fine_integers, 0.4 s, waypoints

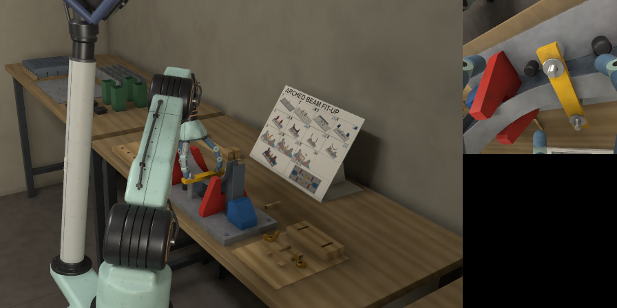R 390 466 990, 2 -26 -96, 83 55 -13, 125, tips 0 -70 147, 62 36 147, -61 36 147. Base. Camera -413 -840 1706, 53 75 -40, 82 -57 4
39025,46625,99035,13865,26376,-3383,12543,0,-6983,14685,6186,3560,14721,-6142,3551,14712,0,0,0

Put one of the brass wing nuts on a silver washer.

41503,39435,103635,10325,28436,-1978,9918,0,-6133,14644,4678,2674,14682,-4633,2667,14670,-1,12,0
